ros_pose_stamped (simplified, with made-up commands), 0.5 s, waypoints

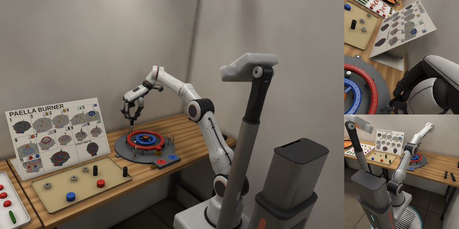R 739 114 130, 0 1 -100, 21 98 1, 8, tips 21 51 176, 33 81 178, 8 80 177, -15 61 80, -31 59 72. Base. Camera -480 796 760, 72 -57 -39, -58 -81 12
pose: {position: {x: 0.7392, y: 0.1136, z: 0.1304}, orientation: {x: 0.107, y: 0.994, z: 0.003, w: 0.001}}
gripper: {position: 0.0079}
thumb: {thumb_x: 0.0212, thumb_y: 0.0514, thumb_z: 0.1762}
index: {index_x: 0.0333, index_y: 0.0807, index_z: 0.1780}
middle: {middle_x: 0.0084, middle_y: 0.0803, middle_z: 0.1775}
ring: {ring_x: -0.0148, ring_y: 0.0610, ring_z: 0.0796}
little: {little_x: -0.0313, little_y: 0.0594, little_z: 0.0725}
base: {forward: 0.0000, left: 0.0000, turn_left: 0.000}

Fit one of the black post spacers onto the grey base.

pose: {position: {x: 0.7392, y: 0.1121, z: 0.1181}, orientation: {x: 0.107, y: 0.994, z: 0.010, w: 0.000}}
gripper: {position: 0.0000}
thumb: {thumb_x: 0.0224, thumb_y: 0.0662, thumb_z: 0.1714}
index: {index_x: 0.0319, index_y: 0.0729, index_z: 0.1754}
middle: {middle_x: 0.0080, middle_y: 0.0732, middle_z: 0.1744}
ring: {ring_x: -0.0151, ring_y: 0.0615, ring_z: 0.0792}
little: {little_x: -0.0307, little_y: 0.0593, little_z: 0.0725}
